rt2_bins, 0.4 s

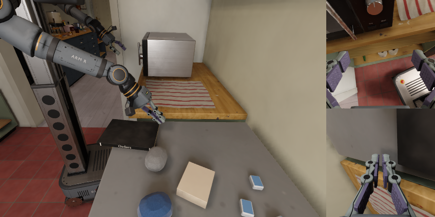R 406 -464 912, 63 -14 -77, -66 43 -62, 5. L 296 225 1026, 69 -25 -68, -40 -91 -7, 106. Camera 282 -965 1273, 22 83 -52, 97 -24 3

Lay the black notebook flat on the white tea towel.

0 129 159 138 129 90 158 234 128 128 128 128 128 128 0
